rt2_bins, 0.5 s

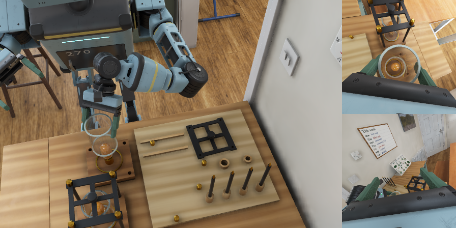R 516 -144 449, 75 66 -7, 63 -75 -20, 110. L 529 19 233, 53 -27 -80, -45 -89 0, 87. Base. Camera 1162 147 1134, -59 9 -81, 17 99 -1

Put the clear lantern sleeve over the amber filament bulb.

0 128 128 128 128 128 128 0 128 128 69 126 127 128 68 128 128 128
